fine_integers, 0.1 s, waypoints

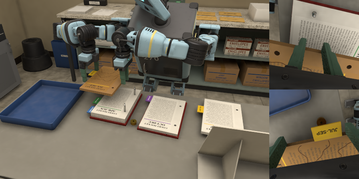R 435 -275 116, -1 -3 -100, -100 2 1, 109. L 437 -95 116, 0 4 -100, 100 -1 0, 29. Base. Camera 1283 239 632, -80 -27 -53, -32 95 -1
43536,-27479,11624,21819,-22251,248,10873,43677,-9539,11564,-22145,-21883,-385,2943,0,0,0

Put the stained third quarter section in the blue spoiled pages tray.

43277,-26961,11743,21935,-22359,-65,10880,43324,-10666,11683,-22357,-22082,-11,2924,-15,27,3
